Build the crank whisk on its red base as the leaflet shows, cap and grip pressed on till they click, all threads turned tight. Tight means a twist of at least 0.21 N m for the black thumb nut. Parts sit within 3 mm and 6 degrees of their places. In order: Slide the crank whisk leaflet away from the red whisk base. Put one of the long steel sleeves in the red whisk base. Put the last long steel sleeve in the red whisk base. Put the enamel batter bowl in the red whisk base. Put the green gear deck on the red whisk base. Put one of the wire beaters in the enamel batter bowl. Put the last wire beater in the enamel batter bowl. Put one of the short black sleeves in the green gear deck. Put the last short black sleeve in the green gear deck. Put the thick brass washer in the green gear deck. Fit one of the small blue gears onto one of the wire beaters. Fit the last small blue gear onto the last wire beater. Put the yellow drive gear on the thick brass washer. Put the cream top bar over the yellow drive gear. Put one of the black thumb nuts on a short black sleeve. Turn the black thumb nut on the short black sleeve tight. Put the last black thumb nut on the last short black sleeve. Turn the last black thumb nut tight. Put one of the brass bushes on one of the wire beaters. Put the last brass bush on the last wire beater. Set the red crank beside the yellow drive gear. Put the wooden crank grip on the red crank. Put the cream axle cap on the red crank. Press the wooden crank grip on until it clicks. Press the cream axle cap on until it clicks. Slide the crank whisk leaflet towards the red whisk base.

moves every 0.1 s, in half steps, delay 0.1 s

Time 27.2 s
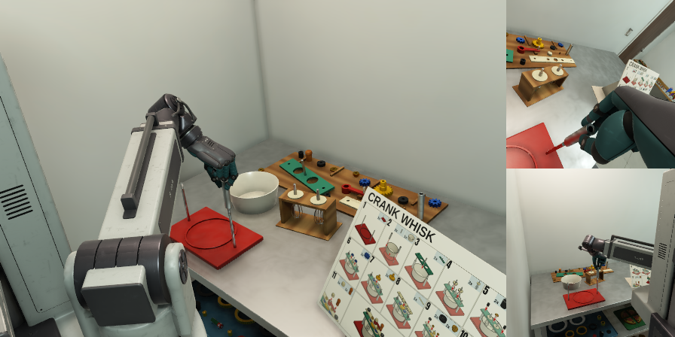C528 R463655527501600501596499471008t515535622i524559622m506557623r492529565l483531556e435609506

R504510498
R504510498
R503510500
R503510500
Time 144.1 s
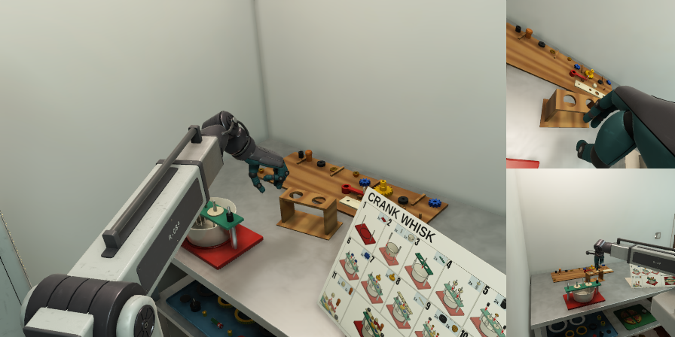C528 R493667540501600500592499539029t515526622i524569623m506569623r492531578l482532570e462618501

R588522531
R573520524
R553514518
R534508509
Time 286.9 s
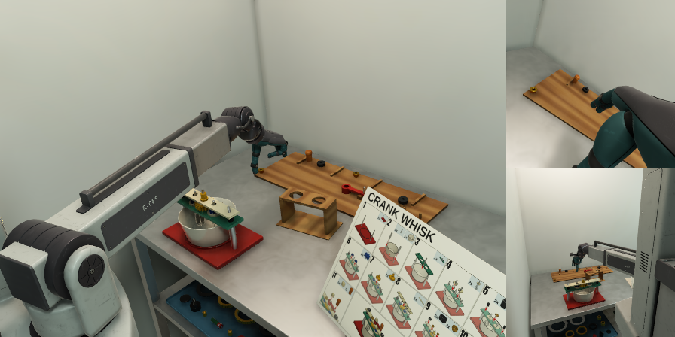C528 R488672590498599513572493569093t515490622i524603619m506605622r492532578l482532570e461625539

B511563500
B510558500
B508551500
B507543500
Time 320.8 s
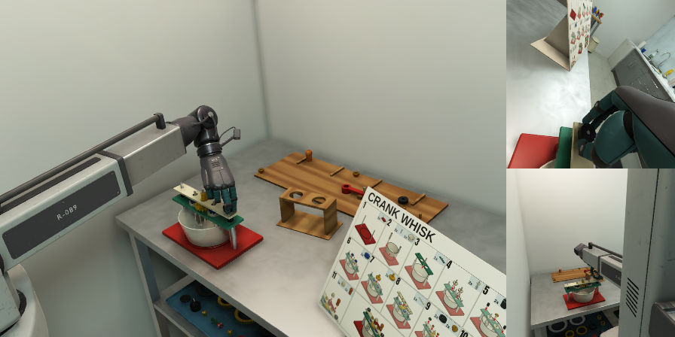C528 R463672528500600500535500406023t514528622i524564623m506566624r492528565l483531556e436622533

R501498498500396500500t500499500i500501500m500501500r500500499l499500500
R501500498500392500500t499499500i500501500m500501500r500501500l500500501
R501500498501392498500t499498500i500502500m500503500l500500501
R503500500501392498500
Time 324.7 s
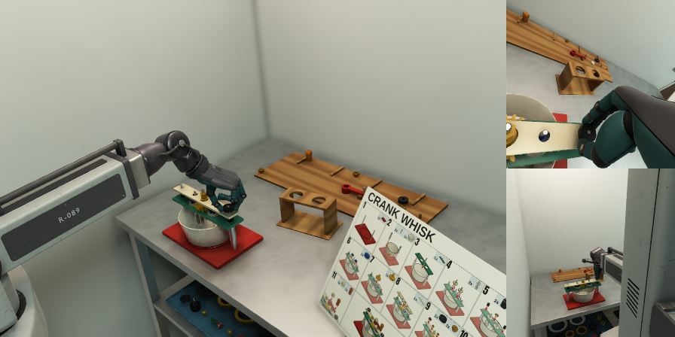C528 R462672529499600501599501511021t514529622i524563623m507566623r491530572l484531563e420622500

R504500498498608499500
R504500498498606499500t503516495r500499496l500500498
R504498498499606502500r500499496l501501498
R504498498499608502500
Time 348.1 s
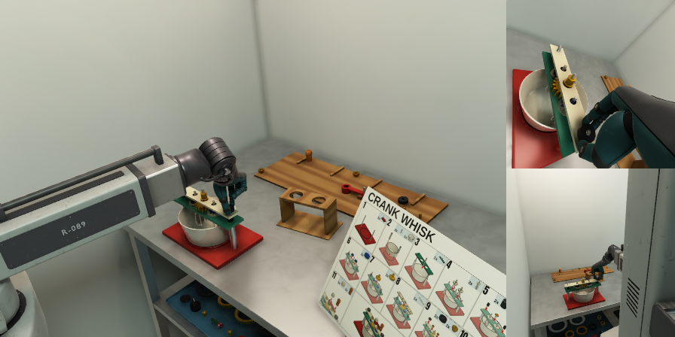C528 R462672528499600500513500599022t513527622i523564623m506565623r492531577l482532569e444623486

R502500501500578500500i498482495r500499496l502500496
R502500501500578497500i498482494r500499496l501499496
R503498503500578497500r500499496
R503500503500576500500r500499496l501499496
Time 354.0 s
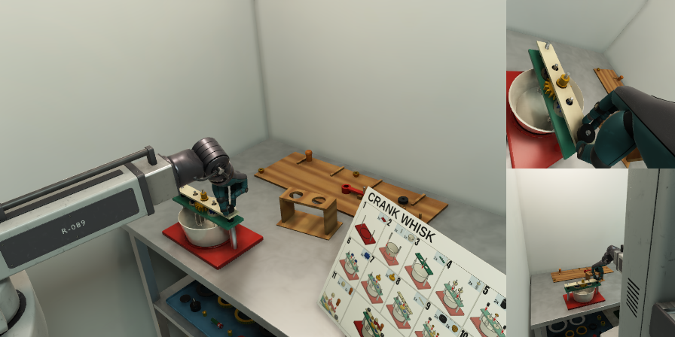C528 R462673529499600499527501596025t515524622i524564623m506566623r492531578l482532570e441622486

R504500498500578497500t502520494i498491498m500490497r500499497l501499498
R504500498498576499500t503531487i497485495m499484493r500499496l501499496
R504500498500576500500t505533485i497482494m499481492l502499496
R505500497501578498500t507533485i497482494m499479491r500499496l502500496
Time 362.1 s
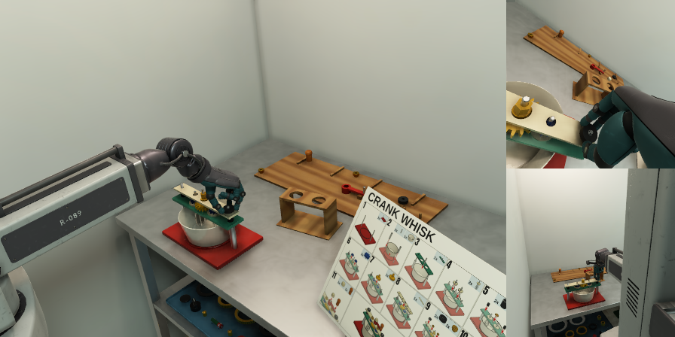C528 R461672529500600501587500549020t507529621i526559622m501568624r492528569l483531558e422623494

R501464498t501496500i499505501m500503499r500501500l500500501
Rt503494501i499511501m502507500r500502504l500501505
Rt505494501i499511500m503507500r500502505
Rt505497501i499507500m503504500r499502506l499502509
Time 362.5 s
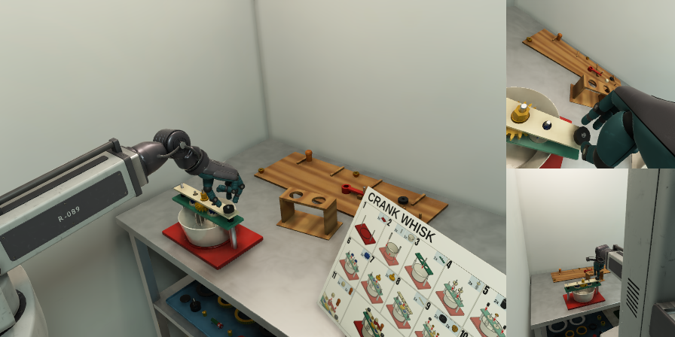C528 R461667529500600501588500548027t509526621i525565623m501571623r492529570l483530560e421618494

Rt504499500m503500499r499501503
R501494498r499501503l500500503
R503484500m502498500r500501502l500501502
R503480500m501498500l500501502
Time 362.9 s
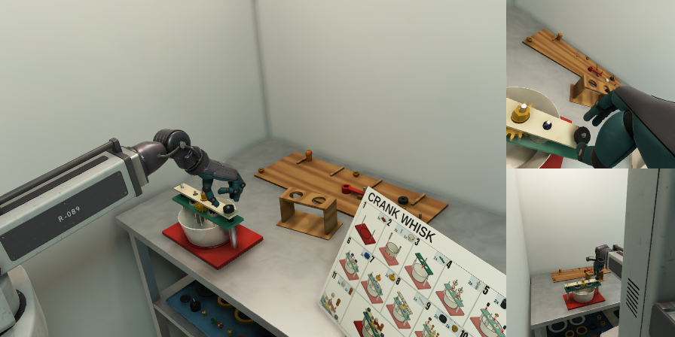C528 R461667529500600501588500548035t514523622i524572623m505574623r491531576l482532568e421618494

R503484500
R503490500l500500502
hold
hold
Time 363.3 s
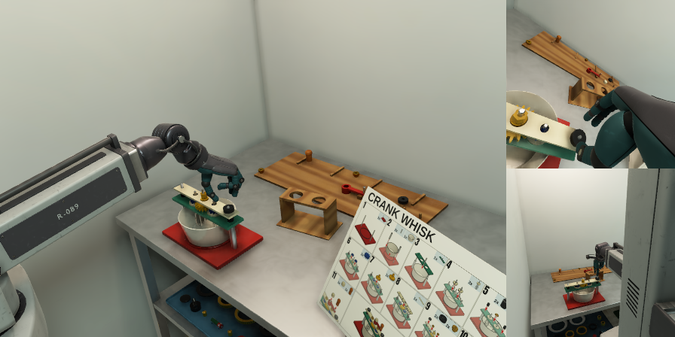C528 R461663529500600501588500548034t514523621i524572623m506572623r491532578l482532569e422615494

R501500498
hold
B502498500
B508493500
B517485500
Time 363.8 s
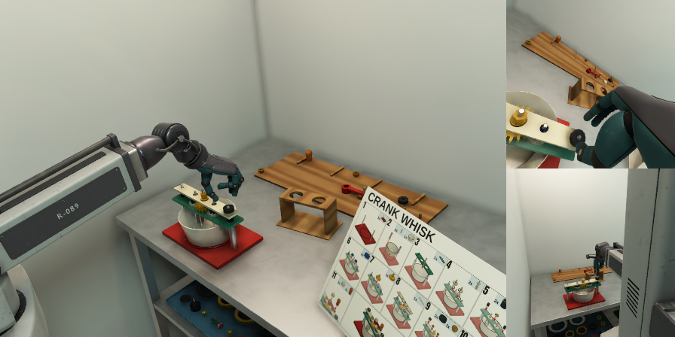C528 R461663529500600501588500548034t514523621i524572623m506572623r491532578l482532570e422615494

B525476500
B533469500
B539463500
B543459500
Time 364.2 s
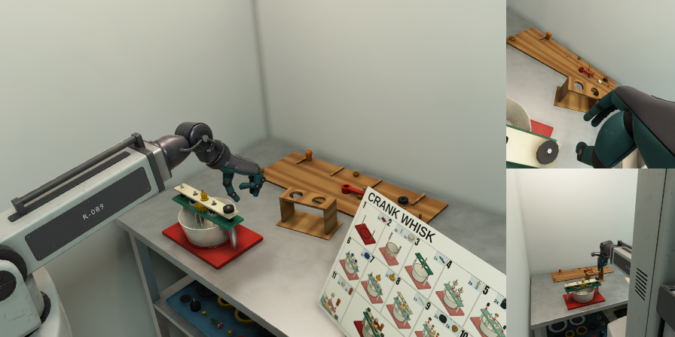C528 R478663526500600501588500548034t514523621i524572623m506572623r491532578l482532570e436615491

B546456500
B548455500
B548455500
B546457500
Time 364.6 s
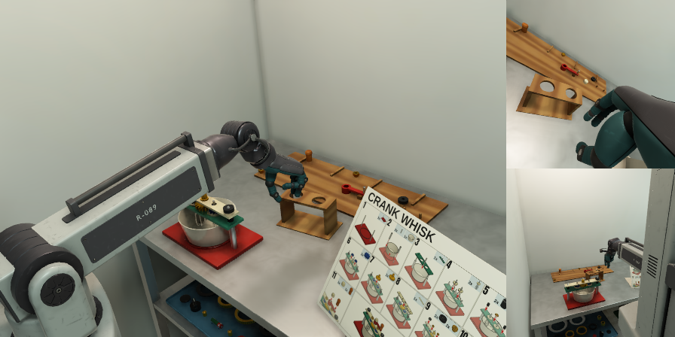C528 R505663521500600501588500548034t514523621i524572623m506572623r491532578l482532570e462615486

B542461500
B536466500
B529472500
B522479500
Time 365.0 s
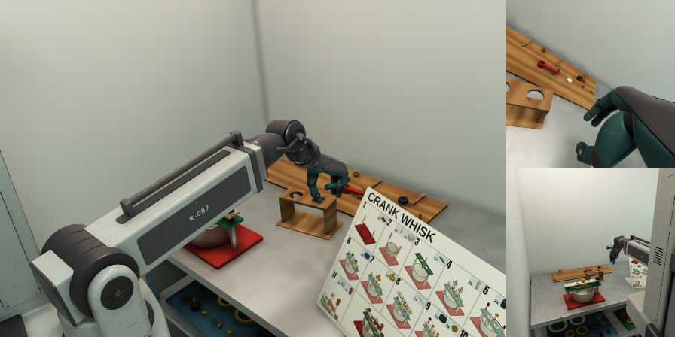C528 R528663517500600501588500548034t514523621i524572623m506572623r491532578l482532570e486615482

B513488500
hold
hold
hold
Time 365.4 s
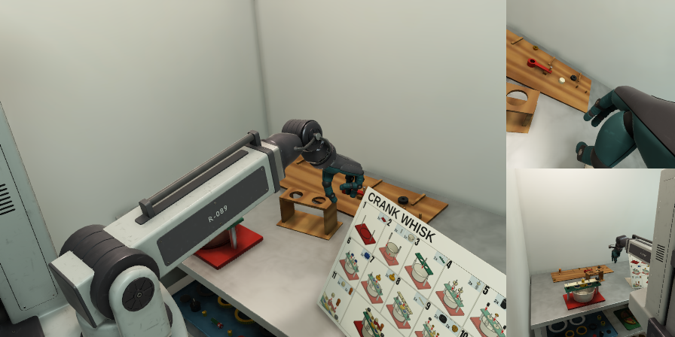C528 R534663515500600501587500548034t514523621i524572623m506572623r491532578l482532570e494615480

hold
hold
R515508513500496500500t501497501i500503500m500503501
R530516527500492500500i500504500m500504501
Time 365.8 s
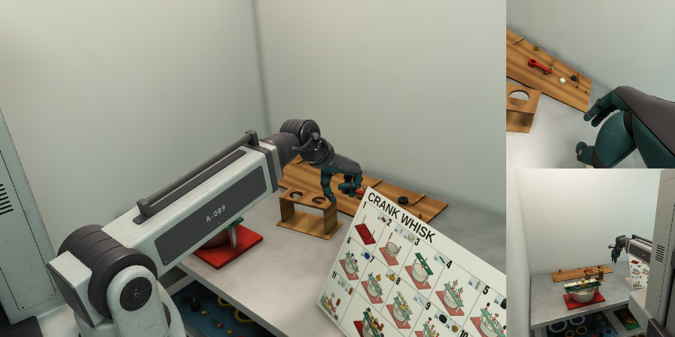C528 R534663516500600501587500549034t514523621i524572623m506572623r491532578l482532570e494615480

R546526542500488500500m500503500
R558534552500484500500t500498500
R566536562500482500500
R567538563500482500500
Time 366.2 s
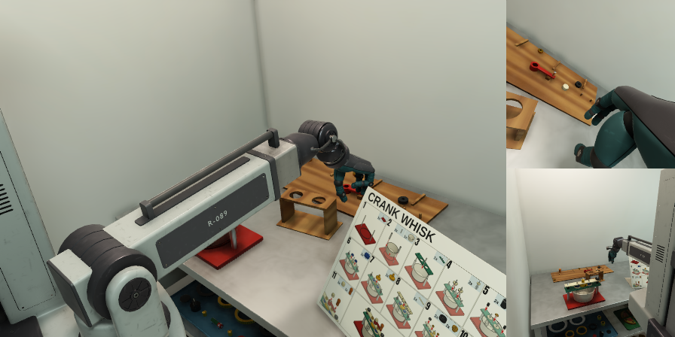C528 R544669526500600500582500557041t515520622i524576623m506575623r491532578l482532570e504619487

R569538564500482500500
R569540564501480498500
R571538565503480500500
R569540564502480501500
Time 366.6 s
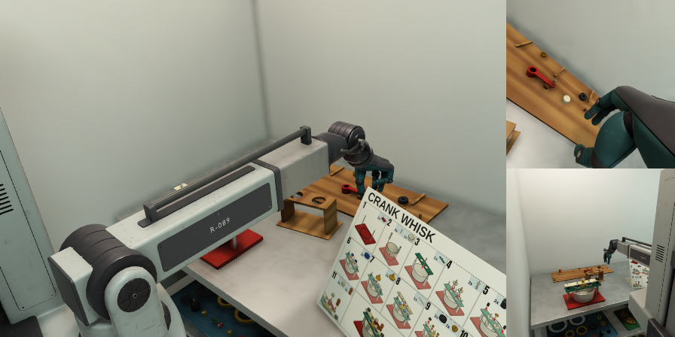C528 R558678540500600500573500568041t515519622i524576623m506575623r491532578l482532570e520626499

R569538564501482498500
R569538564501482498500
R569540564501480498500
R567538563501480498500
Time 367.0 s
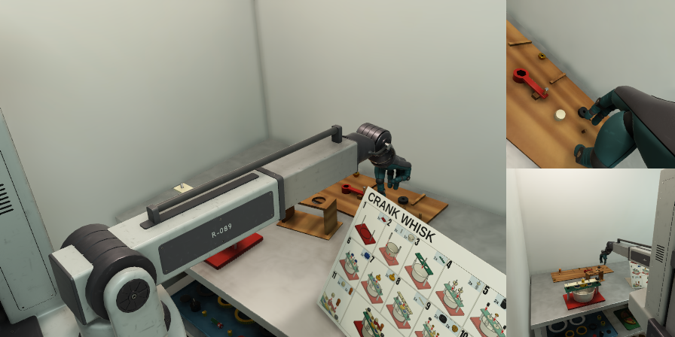C528 R572686554499600499563501578041t515519622i524576623m506575623r491532578l482532570e537633511

R560534557501484498500
R550528549500486500500
R536518535502490501500
R523512519503494500500
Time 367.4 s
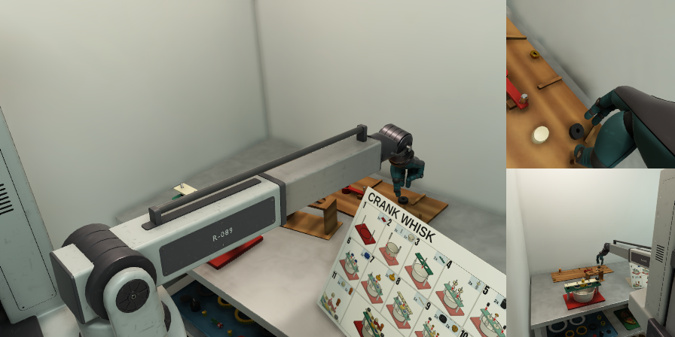C528 R584693566499600499553501585041t515519622i524576623m506575623r491532578l482532570e553639523

R512506507501498498500
hold
hold
hold
hold
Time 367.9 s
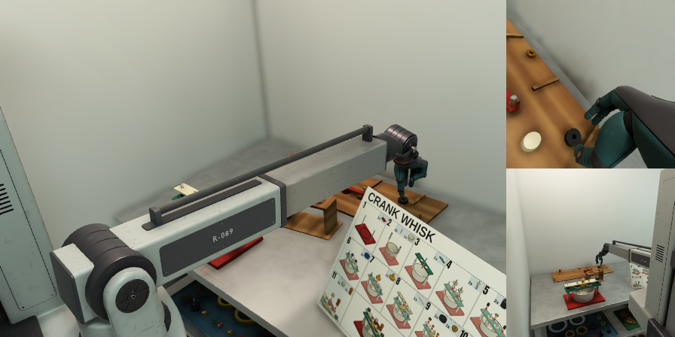C528 R586694567500600500552500586041t515519622i524576623m506575623r491532578l482532570e556641525

hold
R500498497
hold
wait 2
R499512502500498500500
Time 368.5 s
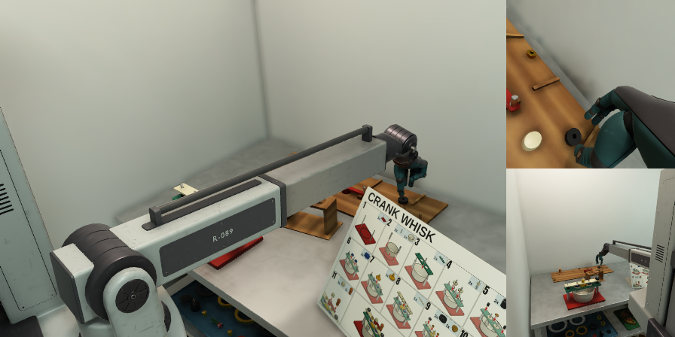C528 R586694567500600500552500586041t515519622i524576623m506575623r491532578l482532570e556641525

R496526502
R497536500
R499538502
R500530500
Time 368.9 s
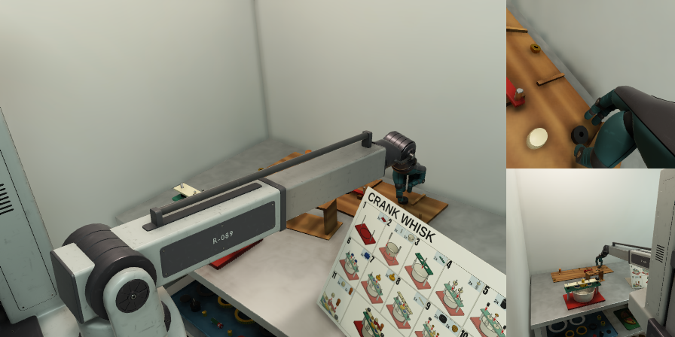C528 R585700568500600500551500586041t515519622i524576623m506575623r491532578l482532570e556645525

R500520500500498500500
R501508498
hold
hold
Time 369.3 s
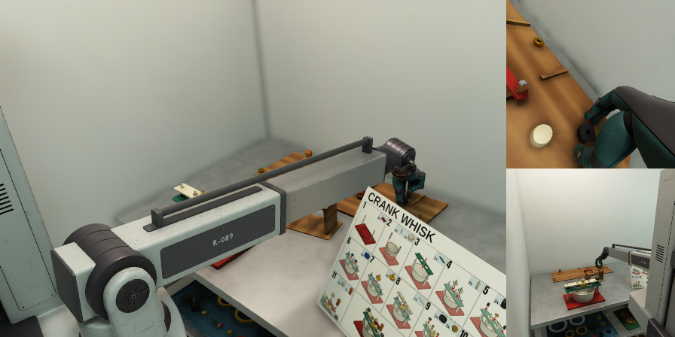C528 R585704568500600500550500586041t515519622i524576623m506575623r491532578l482532570e556649525

hold
Rt500504500i500494500m500497500
Rt500506500i500493500m500495500
Ri500492500
Rt500505500i500492500m500495500
Rt500504500i500492499m500495500
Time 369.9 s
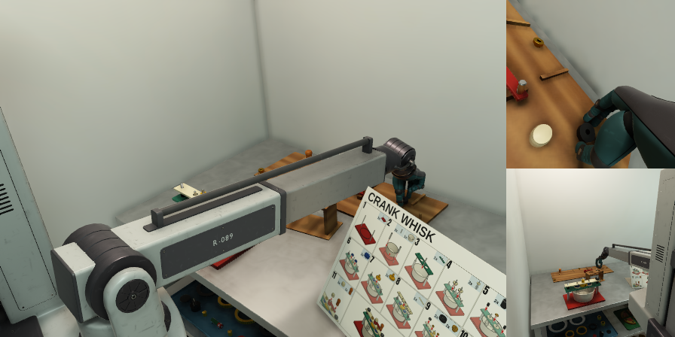C528 R585704568500600500550500586031t515524622i524569623m506571623r491532578l482532570e556649525

Rt500504500i500493499m500495500
Rt500500499i499498500m500495500
Ri499500500m500495500
Rm500498500
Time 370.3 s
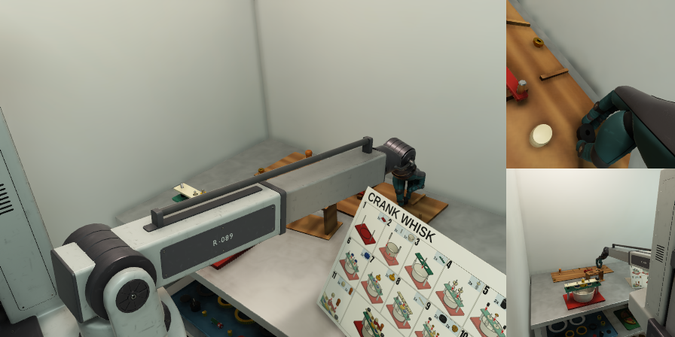C528 R585704568500600500550500586024t515526622i524564623m506566623r491532578l482532570e556649525

Rt501508498i500497499m500499499
Rt501514497i499495499m500497498r500499496l501500497
Rt501513498l502499496
Rt500510498i499495499m500495498r500499496
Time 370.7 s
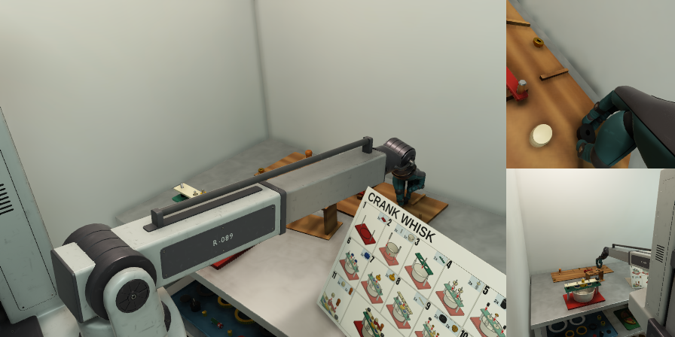C528 R585704568500600500550500586023t515527621i524564623m506565623r491532578l482532569e556649525

Ri499493499r500499496l502500496
Rr500499496l501499496
Rt500510497m500494498r500499496
Rr500499496l501499496
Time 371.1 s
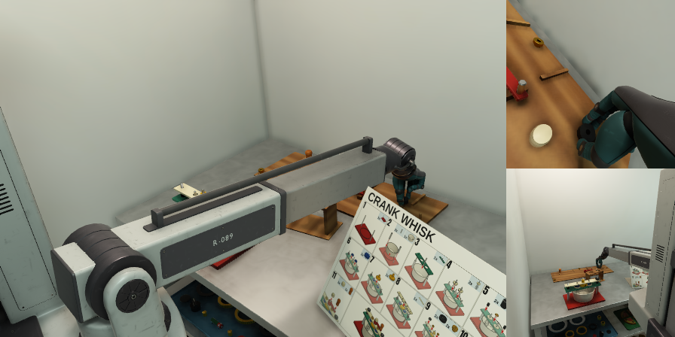C528 R585704568500600500550500586022t515528622i524564623m506565623r492530573l483531564e556649525

R501488498t501511497r500499496
R501470498500498500500t501512497r500499496l501500497
R488452498500494500500r500499496
R466444498502488501500r500500496l500501498
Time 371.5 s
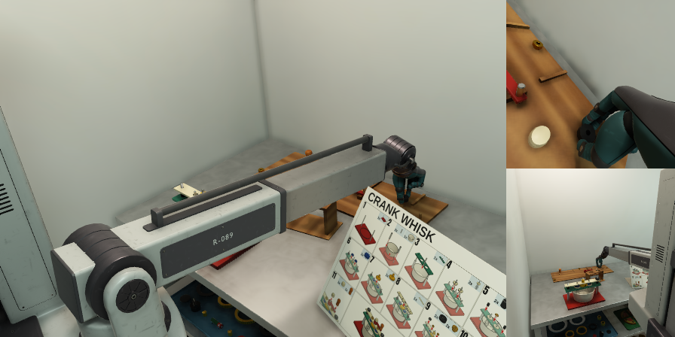C528 R585701568500600500550500587022t515527622i523563623m506565623r492529569l484530560e556647525

R442446499502482501500r500500496
R419454498500478500500t502514496i499494499m500494498l500501499
R405460500500476500500r500500497
R402462500500476500500r500500497
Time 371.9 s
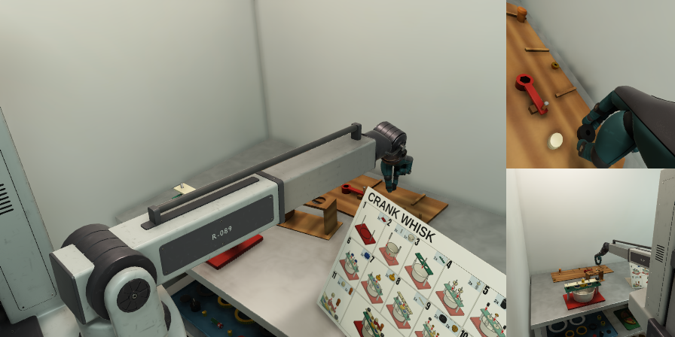C528 R573690568500600500539500592022t515527622i523563623m506565623r492529566l483531557e548637523

R402466500499476502500
R402466500500474503500
R403466498500474503500
R402468500500474503500
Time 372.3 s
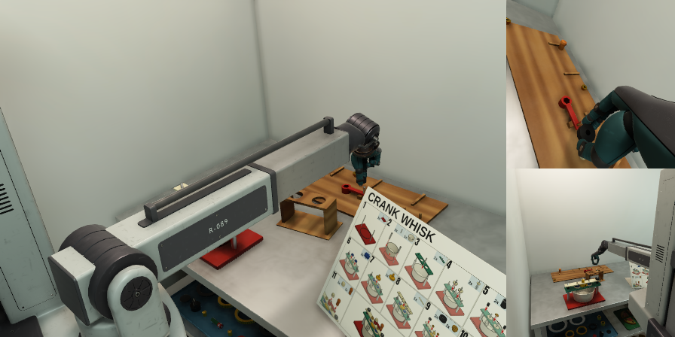C528 R552682568501600500522500598022t515527622i523563623m507565623r492529564l483531556e532631521

R400470499499474502500
R400472499499476502500
R400472499499476502500
R400474499502474501500
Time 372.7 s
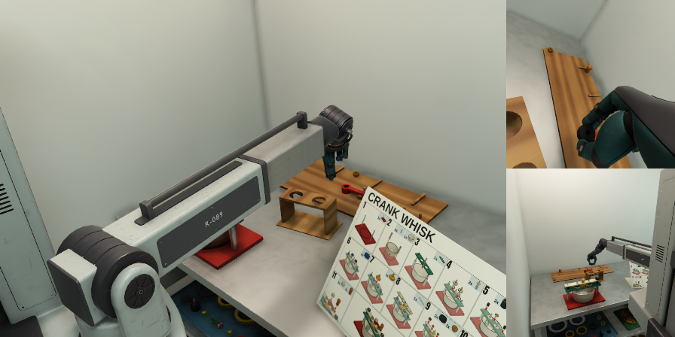C528 R530676568501600500503500600022t515527622i523563623m507565623r492529564l483531556e517625520

R399476500502474501500
R399476500500474503500
R399478500499474502500
R399480500499476502500
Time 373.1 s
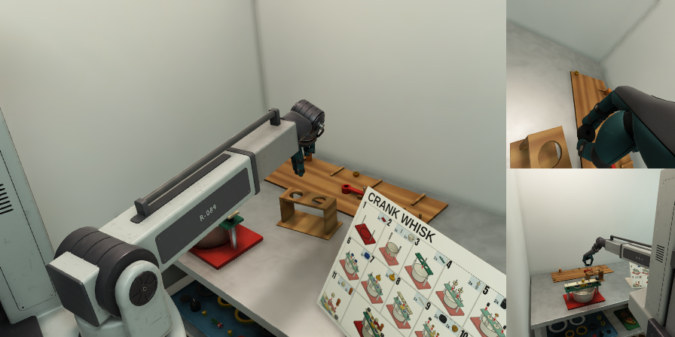C528 R508670568501600500485500599022t515527622i523563623m507565623r492529564l483531556e502620520

R399482500500476503500
R400482499500474503500
R400484499499474502500
R398486499499476502500
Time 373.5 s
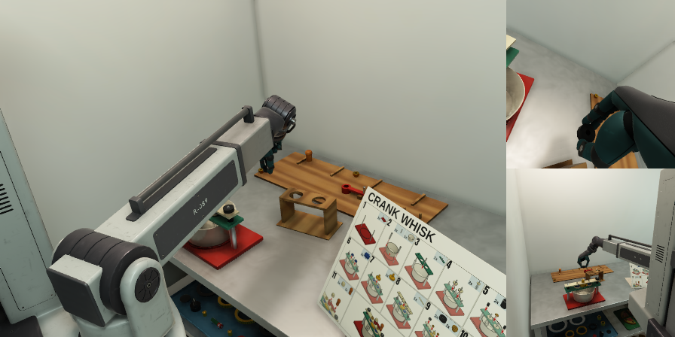C528 R486666567501600500467500594022t515527622i523563623m507565623r492529564l483531556e487617520

R396488501500476503500
R399490500500474503500
R399490500502474501500
R399492500500476500500
